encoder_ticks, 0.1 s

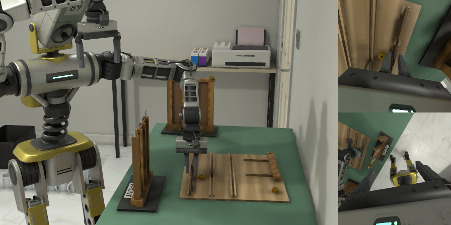R joints 142 6 -100 77 -39 99 -109, 340 31 489, 0 0 -100, 0 -100 0, 110. L joints 67 70 -89 105 -103 72 -5, 390 350 56, 0 0 -100, -66 -75 0, 19. Torso joints 471. Base. Camera 1604 -609 762, -78 55 -30, 58 81 -1
3667,2113,913,2925,1609,3169,806,110,2811,2849,1031,3240,872,2865,1992,19,471,0,0,2048

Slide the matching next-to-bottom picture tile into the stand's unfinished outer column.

3667,2113,913,2925,1609,3169,806,110,2791,2839,1025,3225,859,2841,1993,19,471,0,0,2048
